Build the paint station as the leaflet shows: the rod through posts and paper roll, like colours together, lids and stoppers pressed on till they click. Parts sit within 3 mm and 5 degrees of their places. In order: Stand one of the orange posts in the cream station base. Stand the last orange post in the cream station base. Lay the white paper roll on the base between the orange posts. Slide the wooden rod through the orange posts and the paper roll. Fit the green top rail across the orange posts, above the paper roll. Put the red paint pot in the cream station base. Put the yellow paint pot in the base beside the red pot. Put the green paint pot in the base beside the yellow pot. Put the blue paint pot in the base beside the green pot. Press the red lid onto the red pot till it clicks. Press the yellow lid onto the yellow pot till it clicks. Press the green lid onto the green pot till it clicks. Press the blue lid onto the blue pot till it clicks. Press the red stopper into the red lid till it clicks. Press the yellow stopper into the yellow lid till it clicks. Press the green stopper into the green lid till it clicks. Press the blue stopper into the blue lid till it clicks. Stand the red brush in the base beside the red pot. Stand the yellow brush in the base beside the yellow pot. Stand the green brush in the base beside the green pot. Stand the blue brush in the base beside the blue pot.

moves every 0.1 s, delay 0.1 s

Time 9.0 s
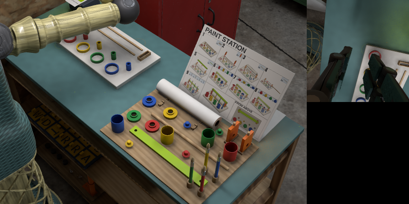C547 R370776670500600500577500564032e470771628

B502500496
B500500489
B500500481
B499500475
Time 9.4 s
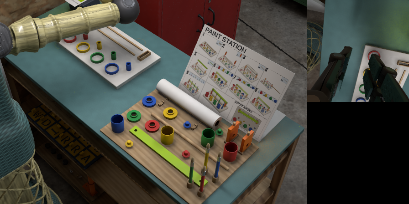C547 R374776669500600500578500562032e472771625

R501500499 B499500468
B499500461
B500500454
B500500448
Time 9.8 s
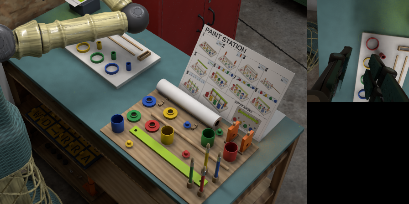C547 R388776663500600500584500554032e480772613

B500500443
R500499499 B500500438
R500499499 B500500433
R500499499 B500500428
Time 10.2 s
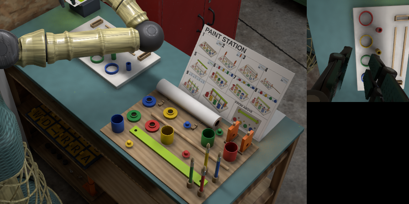C547 R413776650500600500592500539032e494772585

B500500424
B499500421
B499500419
B500500417
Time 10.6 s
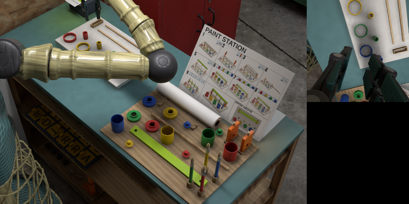C547 R441776625500600500599500517032e504772544

B500500415
R499500500 B500500415
B500500415
B500500415
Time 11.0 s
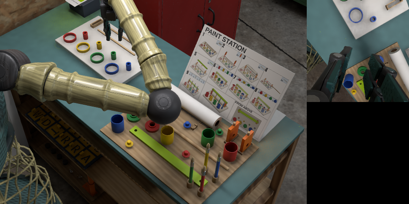C547 R467776587500600500599500488032e504772486

B500500417
B500500419
B500500421
B500500425
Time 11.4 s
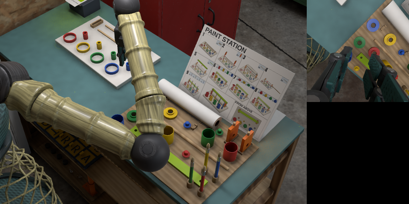C547 R478776554500600500595500467032e495772453

B500500429
B499500433
B499500437
B500500443
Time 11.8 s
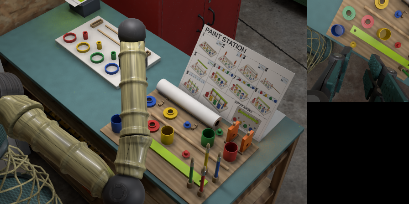C547 R482776521500600500586500448032e477772417

B500500449
R500500502 B500500456
B500500462
R499499502 B500500469
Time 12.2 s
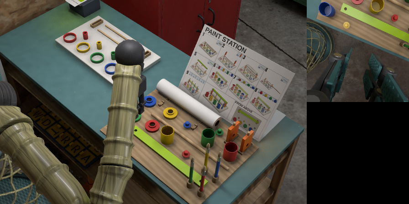C547 R481776495500600500576500435032e456772390

B500500476
R500500502500500500500 B500500483
R500500502 B500500490
hold
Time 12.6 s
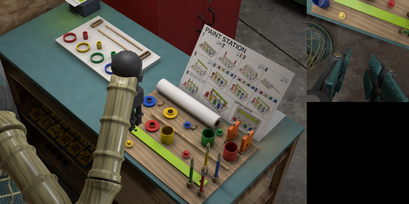C547 R480776487500600500573500431032e450772384

hold
hold
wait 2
R500500501
R502500503501501499500
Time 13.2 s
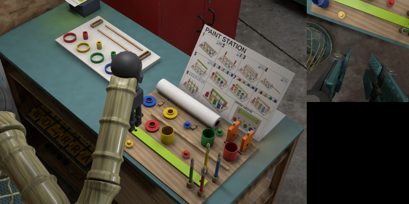C547 R480776487500600500573500431032e449771383

R506500506501503499500
R510501510502504498500
R513502513503505497500
R516502515503506496500
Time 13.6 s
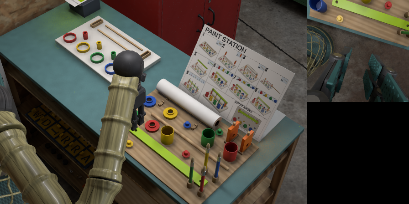C547 R483777490502600502570500428032e451769384

R520502518504508495500
R524503521505509494500
R528503523506510493500
R532503525506510492500
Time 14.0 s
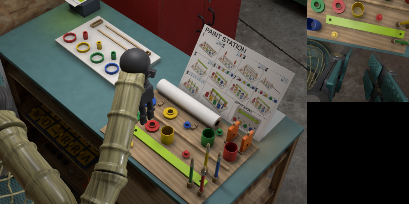C547 R491778497508599507562500421032e454766386

R535503528507511492500
R538503530508512491500
R541503531509512489500
R544503532510511488500
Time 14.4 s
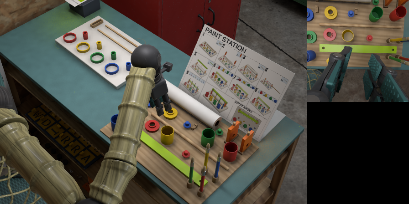C547 R506779508521597513548502412032e459758391

R546501533510511488500
R548501534511511487500
R549500535512510486500e513477517
R549499533512508486500e512475517
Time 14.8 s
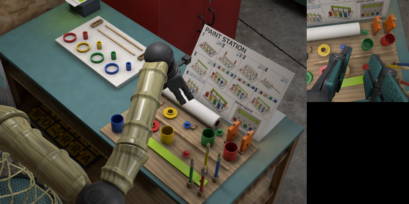C547 R529781523542588522532508405032e467746400

R549496534513506485500e512474519
R548496534513504485500e512476520
R546495534513502486500e512476522
R542495534513500486500e511476522
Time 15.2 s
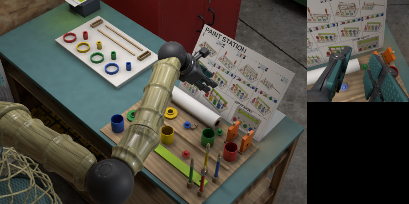C547 R550780538560574531526519405032e473734409

R538495534512498486500e510475523
R534495534511495487500e510475525
R529495535511492489500e509474527
R523497534509490491500e508473527
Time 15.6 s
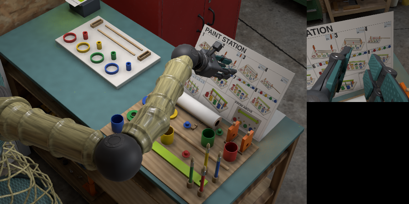C547 R565778550570557543533527409032e477726417

R518500531507488492500e507474528
R513503528505486494500e506475528
R509506525503484497500e505476529
R505509522500484499500e504476530
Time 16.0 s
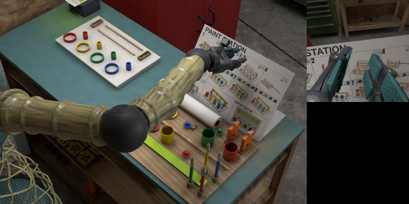C547 R575779565565544562553532421032e481711433

R501512517498484501500e503476532
R498515511495484503500
R496518504492484505500
R495519498490485507500e499477531
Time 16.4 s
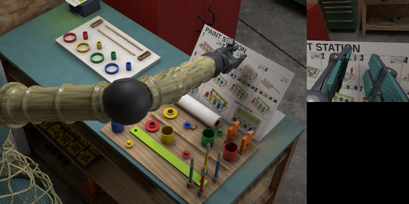C547 R575784571551547572568530433032e481704443

R494519493488487508500e498479530
R494520487485489509500e498479531
R495518482484491509500e497479532
R496515476483493509500e496480531
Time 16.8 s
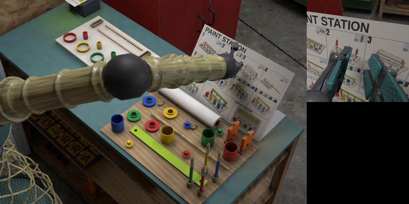C547 R573794567527566570577528443032e481693458

R497512472482495509500e495482530
R499508469481496509500e495483529
R499505469480498508500e495485529
R500502467480499507500e495486527
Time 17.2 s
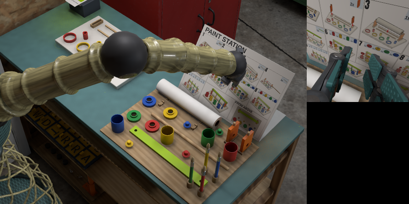C547 R572799556514583555578524443032e479688467

R501498467481501507500e495488526
R502495467482502506500e495489523
R502493470483502504500e495490522
R502491472485502503500e495491519
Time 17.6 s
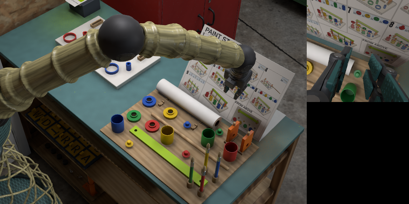C547 R572798542505595530576516437032e477683476

R502490476486503503500e496493517
R501490479488503503500e496495516
R501491483490502502500e497496513
R501492485492502501500e497496510
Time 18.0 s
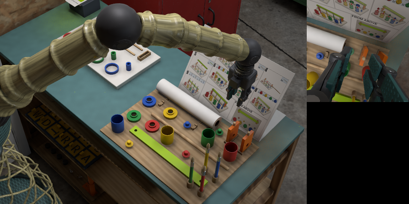C547 R573794529501600509572505431032e475679484

R501493489494502500500e498496508
R500495494496501500500e499498505
hold
R499499499499500500500
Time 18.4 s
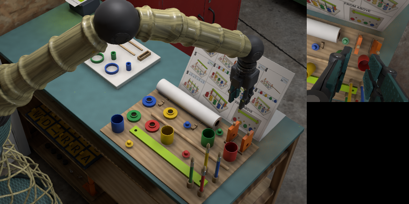C547 R574792525500600501571501429032e474678486

hold
hold
R500499501
R500506501
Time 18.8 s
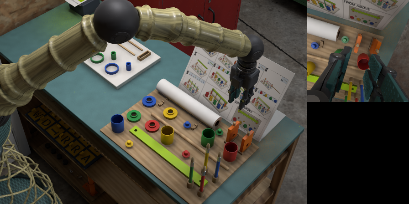C547 R574792525500600501571500429032e474678486

R499520501
R499536500
R499548500
R500549500500501500500
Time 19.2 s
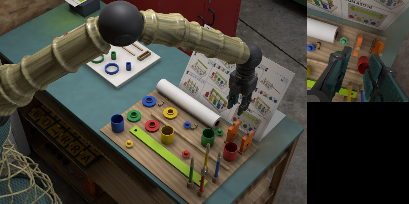C547 R574803525500600500571500429032e477682487

R499541500
R499527500500500500500
R498512500
hold
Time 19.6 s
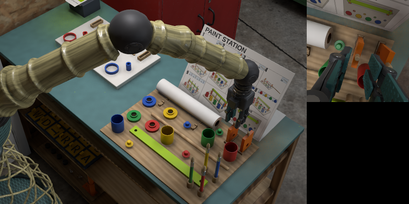C547 R574819525499600500570501429032e483691490

R499499502
hold
R500504502
R500514503500500499500
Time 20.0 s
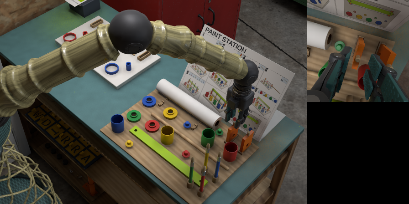C547 R574819526500600500570500429032e483691490

R500522503
R500526501500500499500
R500522500
R499515500
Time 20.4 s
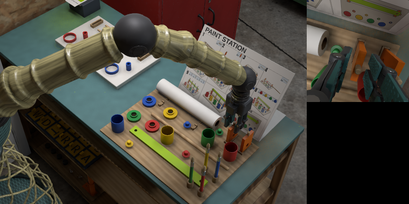C547 R574829526501600500570500429032e485695492

R499508501
hold
hold
R499498501500499500468
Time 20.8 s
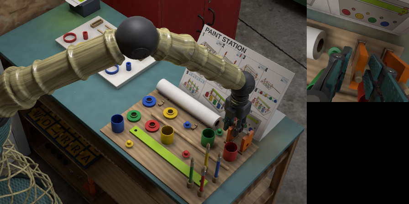C547 R574832526501600500570500429032e487698493

R499499501
hold
hold
hold
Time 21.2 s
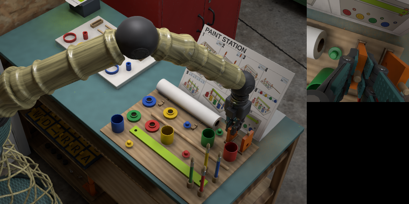C547 R574832526501600500571500429011e487698493

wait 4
R500500498
hold
hold
hold
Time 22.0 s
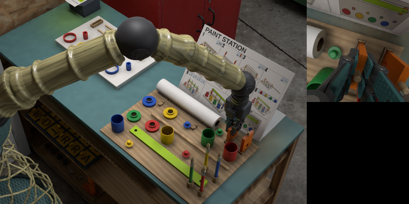C547 R574832526501600500571500429011e487698492

R498485501
R496470504
R488459513
R480459523e481470505
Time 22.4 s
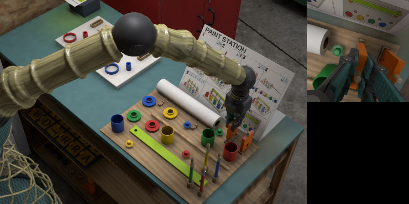C547 R573824527501600501571500429011e484694492

R473467533
R468477538
R465486541
R464491542
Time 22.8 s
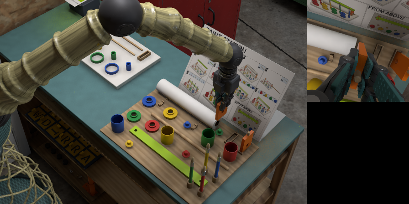C547 R561811541501600500571499429011e476682497

R464496543
R465498544
R464500544
R464501544
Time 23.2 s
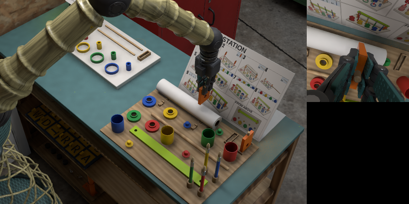C547 R546810560501600500571499429011e469675509

R464501543
R464501542
R464502543
R465502543500501500500e485497527
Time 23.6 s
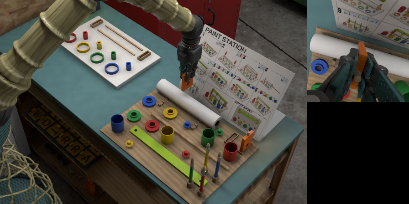C547 R529811581501600500571499429011e460671526

R464501543e485498526
R465501542e483498528
R465501542e482499529
R464501543e481500529
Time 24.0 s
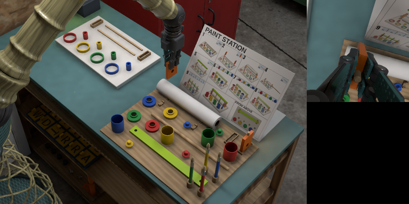C547 R516812597501600500570499429011e454670535

R464501543e480501529
R464501543e480502528
R465502542e480503527
R465502542e480504528
